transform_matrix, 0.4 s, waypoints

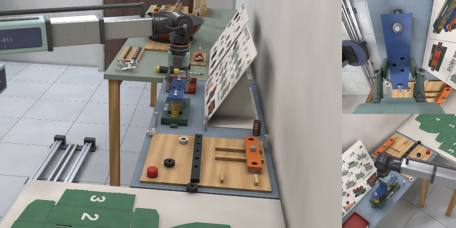R 740 271 902, 0 0 -100, 100 -2 0, 50. Camera 813 -1337 1487, -5 92 -39, 100 7 4
matrix: 0.015 1.000 -0.002 0.740 1.000 -0.015 -0.001 0.271 -0.001 -0.002 -1.000 0.902; gripper: 0.050

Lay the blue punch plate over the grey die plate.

matrix: 0.014 1.000 -0.002 0.739 1.000 -0.014 -0.001 0.270 -0.001 -0.002 -1.000 0.890; gripper: 0.036
